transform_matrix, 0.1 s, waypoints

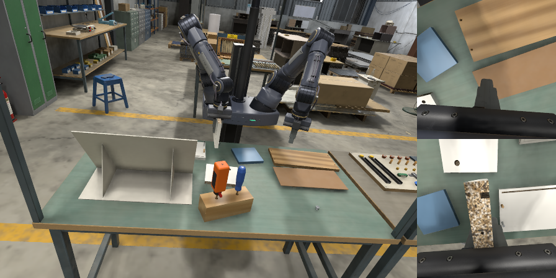R 415 -173 153, 0 0 -100, 0 -100 0, 16. L 480 174 165, 0 0 -100, 43 90 0, 0. Base. Camera 1437 -308 682, -87 8 -49, 4 99 11
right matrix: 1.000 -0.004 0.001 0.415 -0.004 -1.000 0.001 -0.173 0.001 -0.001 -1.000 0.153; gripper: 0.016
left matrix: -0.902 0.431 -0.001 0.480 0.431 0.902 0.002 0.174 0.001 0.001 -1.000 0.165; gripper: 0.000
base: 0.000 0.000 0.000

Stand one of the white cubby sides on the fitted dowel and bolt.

right matrix: 1.000 -0.009 -0.001 0.416 -0.009 -1.000 -0.002 -0.173 -0.001 0.002 -1.000 0.153; gripper: 0.000
left matrix: -0.902 0.431 -0.009 0.481 0.431 0.903 -0.003 0.174 0.007 -0.006 -1.000 0.165
base: -0.040 -0.018 0.000
